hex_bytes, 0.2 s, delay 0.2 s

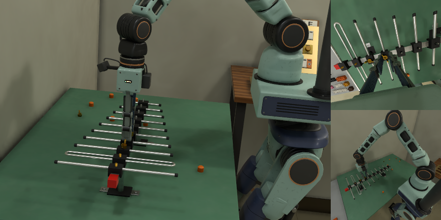R -62 520 1298, 0 100 0, 10 0 100, 21. Base. Camera 658, 3 33 94, 100 -8 0

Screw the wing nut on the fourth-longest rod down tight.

7F97E77218017FC80BFF1800800800
